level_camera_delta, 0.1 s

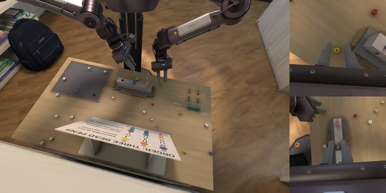R -31 523 482, 49 87 -11, -21 0 -98, 13. L 144 669 509, 15 87 -48, -95 0 -30, 28. Base. Camera 786, 5 86 50, 100 -5 0

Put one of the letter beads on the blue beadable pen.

R505502499500500500487 L500500500 B500500500
